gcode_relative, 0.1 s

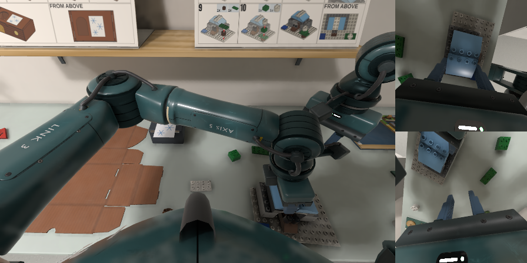R 357 -290 157, 1 -1 -100, 78 63 0, 35. L 260 -209 85, -3 -29 -96, -100 9 1, 63. Base. Head 0 46. Camera 110 0 454, 70 0 -72, 0 -100 0

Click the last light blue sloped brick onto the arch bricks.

T2 G91 G1 X-1.0 Y0.0 Z0.0 A0.0 B-0.3 C-0.5 S52.6
